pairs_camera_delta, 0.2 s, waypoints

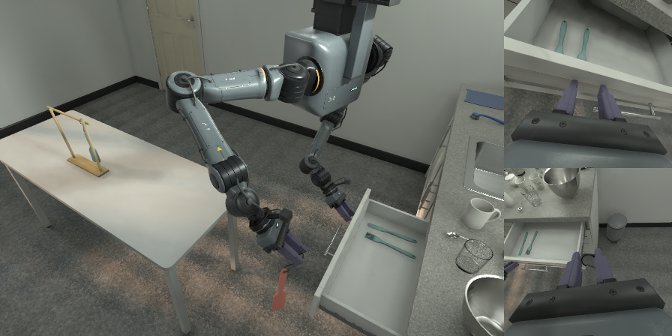R 123 227 784, 70 68 21, -34 58 -74, 26. L 427 210 1312, 58 81 -9, -57 32 -76, 39. Base. Camera 1050, 1 -79 -62

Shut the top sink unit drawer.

R: position x=+2 y=+1 z=+0 rotation rx=+0.0 ry=+0.4 rz=-0.6 grip=-26 | L: position x=+105 y=+30 z=-29 rotation rx=-0.3 ry=+0.3 rz=+0.3 grip=+1 | base forward=+0 left=+0 turn_left=+0.0
